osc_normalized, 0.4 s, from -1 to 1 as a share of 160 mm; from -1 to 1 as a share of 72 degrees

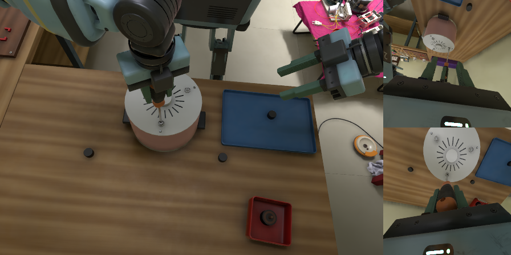R 455 -88 287, 0 0 -100, -47 88 0, 33. L 425 166 324, 1 -71 -71, 100 1 1, 46. Base. Camera 718 -32 730, -40 4 -92, -7 100 7

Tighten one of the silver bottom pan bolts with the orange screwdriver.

[0.003, -0.003, -0.019, -0.001, -0.002, -0.445, 1.00, 0.000, 0.000, 0.000, 0.000, 0.000, 0.000, 0.16, 0.000, 0.000, 0.000]
